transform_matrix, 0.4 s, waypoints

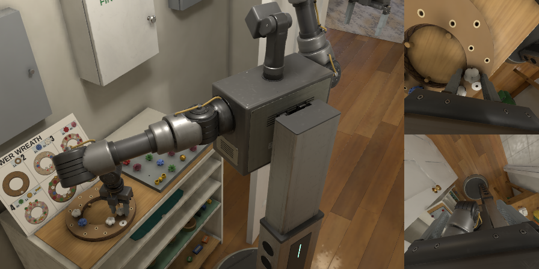R 30 -372 1486, 2 11 -99, -100 -7 -3, 110. L 280 503 893, 0 0 -100, -73 -68 0, 43. Base. Camera -736 764 2031, 67 -42 -62, -55 -83 -3
right matrix: 0.070 -0.997 0.018 0.030 -0.992 -0.068 0.106 -0.372 -0.105 -0.026 -0.994 1.486; gripper: 0.110
left matrix: 0.680 -0.733 -0.001 0.280 -0.733 -0.680 0.003 0.503 -0.003 -0.001 -1.000 0.893; gripper: 0.043
base: 0.000 0.000 0.000

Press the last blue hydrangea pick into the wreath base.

right matrix: 0.070 -0.997 0.018 0.030 -0.992 -0.068 0.107 -0.372 -0.105 -0.026 -0.994 1.486
left matrix: 0.681 -0.733 0.004 0.301 -0.733 -0.681 0.002 0.469 0.001 -0.004 -1.000 0.937
